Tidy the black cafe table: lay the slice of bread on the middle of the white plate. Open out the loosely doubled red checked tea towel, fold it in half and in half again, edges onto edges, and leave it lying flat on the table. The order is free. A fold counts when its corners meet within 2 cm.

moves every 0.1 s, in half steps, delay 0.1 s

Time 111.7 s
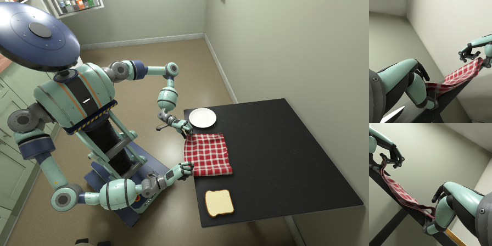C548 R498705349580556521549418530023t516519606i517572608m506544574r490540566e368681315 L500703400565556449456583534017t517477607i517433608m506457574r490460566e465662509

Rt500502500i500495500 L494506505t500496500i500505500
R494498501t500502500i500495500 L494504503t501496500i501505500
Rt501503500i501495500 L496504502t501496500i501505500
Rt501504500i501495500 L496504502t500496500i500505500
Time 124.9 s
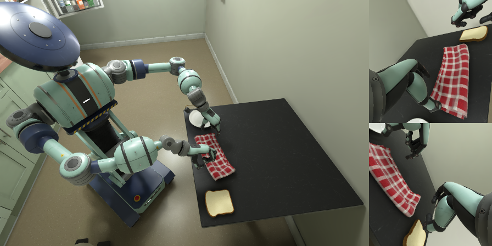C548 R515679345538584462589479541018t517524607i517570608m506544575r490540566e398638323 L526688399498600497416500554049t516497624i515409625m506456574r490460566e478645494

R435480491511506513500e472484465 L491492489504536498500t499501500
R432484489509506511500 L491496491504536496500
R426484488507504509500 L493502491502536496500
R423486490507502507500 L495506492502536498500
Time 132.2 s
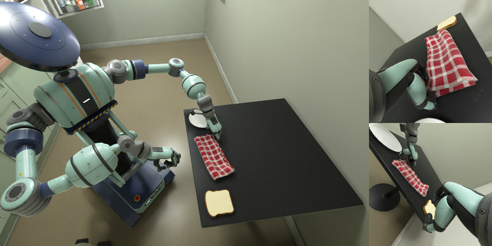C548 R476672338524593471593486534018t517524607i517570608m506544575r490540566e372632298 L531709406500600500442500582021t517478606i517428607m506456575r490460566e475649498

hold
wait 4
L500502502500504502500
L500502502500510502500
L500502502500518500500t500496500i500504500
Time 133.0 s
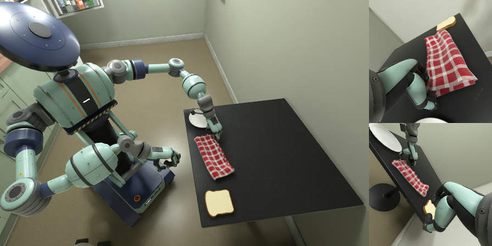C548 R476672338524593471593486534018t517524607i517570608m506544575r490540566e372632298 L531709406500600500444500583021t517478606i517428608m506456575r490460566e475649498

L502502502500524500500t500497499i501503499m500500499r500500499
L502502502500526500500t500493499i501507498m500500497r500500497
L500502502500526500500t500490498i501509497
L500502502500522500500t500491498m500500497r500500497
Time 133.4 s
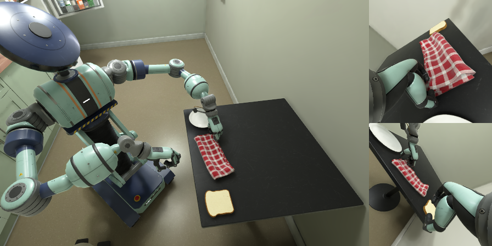C548 R476672338524593471593486534018t517524607i517570608m506544575r490540566e372632298 L532709406500600500459500591014t517473605i518433606m506456573r490460564e476650497

L500500502500518500500i501506498m500500497r500500497
L500500502500512500500i500503500m500500497r500500497
Lt501501501i500500502m500500497r500500497
Lm500500497r500499497
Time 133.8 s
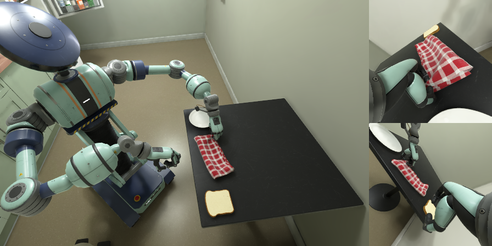C548 R476672338524593471593486534018t517524607i517570608m506544575r490540566e372632298 L533710406500600500470500595003t517466604i519440604m506456569r490460561e476651495

Li500500502m500500497
Lt500500501r500499499
L496498500m500500501r500499501
L496498502t499502501i499498501m500500502r500500502
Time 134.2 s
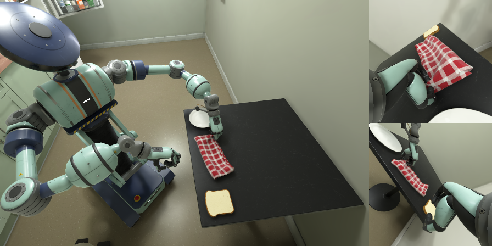C548 R476672338524593471593486534018t517524607i517570608m506544575r490540566e372632298 L533709406500600500470500595004t518467605i519440606m506456566r490459558e476651495

L498498502t499507502i499493501m500500505r500501504
L498496502t499510501i499489501m500500506r500501506
Lt499509501i498490501m500500506r500501505
L498494500i499492501r500500504
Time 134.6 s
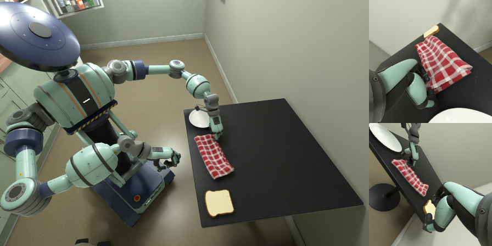C548 R476672338524593471593486534018t517524607i517570608m506544575r490540566e372632298 L533709406500600500470500595016t517475607i518432607m506456572r490459564e476651495

L498492500t500502500i499495501
L498482502
L500468502i500501500
L508458501
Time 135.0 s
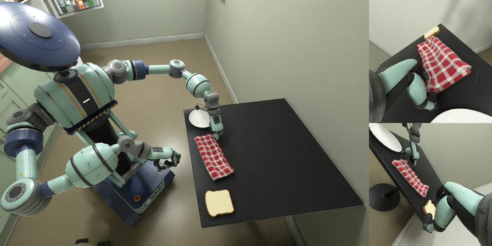C548 R476672338524593471593486534018t517524607i517570608m506544575r490540566e372632298 L533707406500600500469500595022t517478607i516426608m506456574r490459566e476650495

L518454500
L530462501
L540472500
L538482498
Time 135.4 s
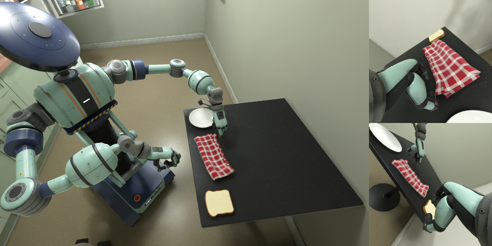C548 R476672338524593471593486534018t517524607i517570608m506544575r490540566e372632298 L538698406500600500469500595022t517479607i517428608m506456574r490459566e478648493

L532486499
L518492500
hold
hold
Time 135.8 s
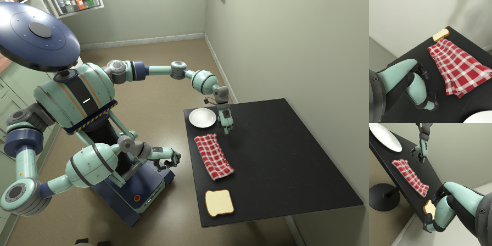C548 R476672338524593471593486534018t517524607i517570608m506544575r490540566e372632298 L544696405500600500470500595022t517479607i517428608m506456574r490459566e480648488

hold
L496498500500492500500t500501500i500499500
L492496501502484500500t499502500i500498500
L490494501502474500500
L488494501500468502500
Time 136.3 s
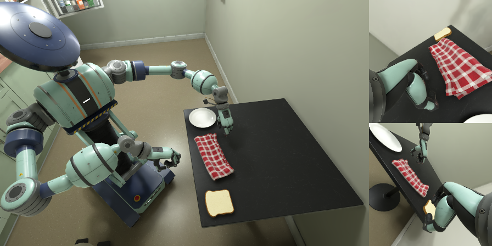C548 R476672338524593471593486534018t517524607i517570608m506544575r490540566e372632298 L544696405500600500464500593023t517479607i517427608m506456574r490459566e479648489

L486496503500464502500
L488496503500464502500
L488494501500462502500e505498487
L488494501502462502500e506498483
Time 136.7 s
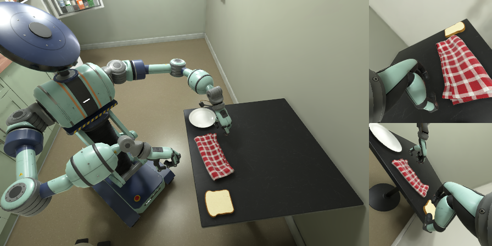C548 R476672338524593471593486534018t517524607i517570608m506544575r490540566e372632298 L541695406498600500442499581024t516480607i517426608m506456574r490459566e478646492

L488496501502464502500e506502481
L488496501500464502500e508502479
L486496501500462502500
L486494503500462502500
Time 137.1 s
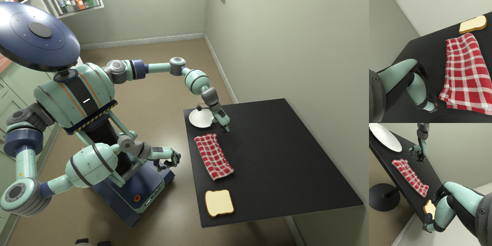C548 R476672338524593471593486534018t517524607i517570608m506544575r490540566e372632298 L539695406496600500422497563024t516480607i517426608m506456574r490459566e478645493

L488496501498464502500
L488496501498464502500
L486502503500464504500
L488508503500464504500
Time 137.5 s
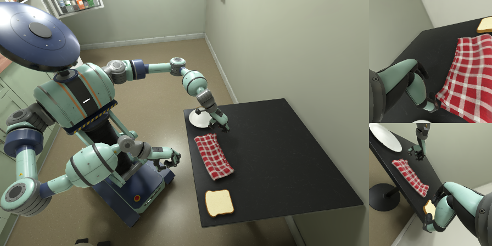C548 R476672338524593471593486534018t517524607i517570608m506544575r490540566e372632298 L537694406495600499408496539024t516480607i517426608m506456574r490459566e479645492

L488514503498464504500
L488516503498464504500
L488516501498466504500
L490514501498470504500
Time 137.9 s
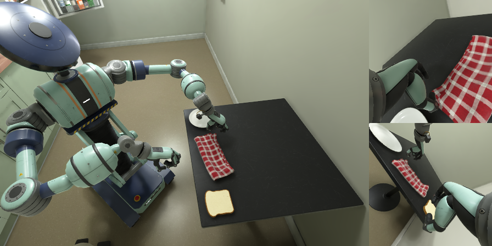C548 R476672338524593471593486534018t517524607i517570608m506544575r490540566e372632298 L535697406492600496401493513024t516480607i517426608m506456574r490459566e479647489

L492512503498474502500
L492512503498480502500
L494514503498486502500
L494516503498490502500
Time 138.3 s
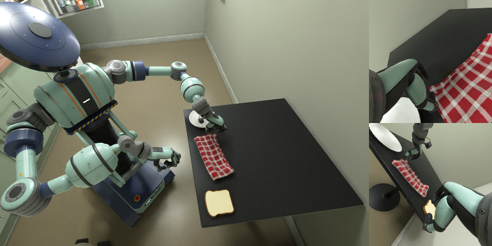C548 R476672338524593471593486534018t517524607i517570608m506544575r490540566e372632298 L533700406491599493401490494024t516480607i517426608m506456574r490459566e480649487

L496520500
L496522500500498500500e504510477
L496524502e504508479
L496518502
